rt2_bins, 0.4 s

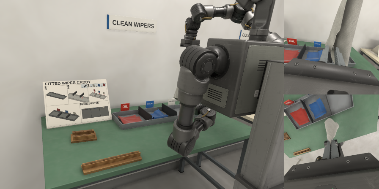R 521 -51 467, 0 0 -100, -7 -100 0, 2. L 496 -25 225, 99 -17 -3, -17 -99 0, 19. Base. Camera -481 738 583, 86 -42 -28, -42 -91 6

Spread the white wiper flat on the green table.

0 128 128 128 128 128 128 255 128 128 128 128 128 128 255 128 128 128
